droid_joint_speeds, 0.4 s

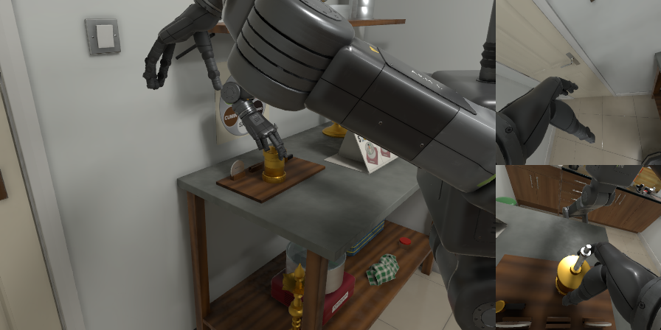R joints 98 38 -124 39 -52 115 49, 453 -438 115, -24 -25 -94, -71 70 0, 95, tips 15 -8 124, 24 102 125, 7 102 125, -10 40 66, -22 39 59. L joints 120 18 -83 80 -100 93 -118, 532 32 410, 0 0 -100, -100 0 0, 96, tips 15 12 123, 21 -106 124, 4 -106 125, -13 -107 122, -28 -104 102. Torso joints 291. Base. Camera 251 674 530, 23 -89 -38, -97 -25 0

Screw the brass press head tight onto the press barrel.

[0.41, 0.12, -0.26, 1.29, -0.91, -0.32, -1.01, 0.01, 0.000, 0.000, 0.000, 0.000, 0.000, 0.000, 0.000, 0.000, 0.000, 0.000, 0.000, 0.000, 0.000, 0.000, 0.000, 0.00, 0.00, 0.00, 0.00, 0.00, 0.00, 0.00, 0.00, 0.000, 0.000, 0.000, 0.000, 0.000, 0.000, 0.000, 0.000, 0.000, 0.000, 0.000, 0.000, 0.000, 0.000, 0.000, 0.001, 0.000, 0.000, 0.000]
